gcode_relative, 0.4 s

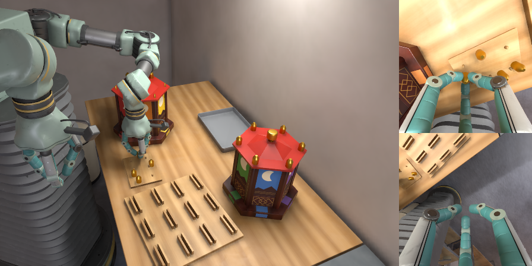R 480 -298 280, 0 0 -100, -40 -92 0, 17, tips 0 -17 146, 14 8 147, -14 9 146. L 462 68 38, -1 0 -100, 67 -74 0, 11, tips 0 14 146, 12 -6 146, -11 -7 146. Base. Camera 849 -642 713, -20 78 -60, 96 28 4

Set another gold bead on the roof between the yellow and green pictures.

T1 G91 G1 X0.0 Y0.0 Z0.0 A0.0 B0.0 C0.0 S16.8
T2 G91 G1 X2.3 Y17.3 Z90.8 A0.0 B0.0 C0.0 S0.0
T2 M100 (thumb) 0.0 2.0 1.1
T2 M100 (index) 2.1 -1.1 1.1
T2 M100 (middle) -2.0 -1.0 2.0
